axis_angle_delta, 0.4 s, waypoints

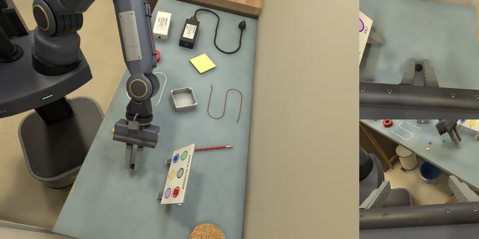R 377 -58 202, 0 77 -64, 100 -1 -1, 110. L 565 212 38, 52 -42 -74, -65 -76 -2, 14. Camera 769 166 656, -38 33 -86, 50 86 11

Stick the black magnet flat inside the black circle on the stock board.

right position: 0.0 0.0 0.0; rotation: 0.48 -0.88 0.04 0.1
left position: 2.2 1.4 5.2; rotation: 0.63 0.05 -0.78 37.1; gripper: 1.1
